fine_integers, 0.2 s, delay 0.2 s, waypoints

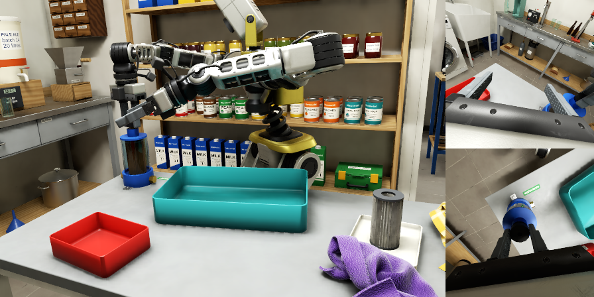R 520 44 196, 0 0 -100, -45 90 0, 37. L 574 253 255, 83 -39 -39, -43 -90 0, 110. Base. Camera 759 1150 421, -43 -86 -28, -89 46 -5
52010,4410,19593,7184,-30546,-40,3677,57407,25320,25509,23745,-5319,15723,11000,0,0,0

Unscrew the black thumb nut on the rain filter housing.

52092,4393,19537,-2405,-31307,-45,4877,57434,25315,25479,23806,-5227,15759,11000,-23,5,-2
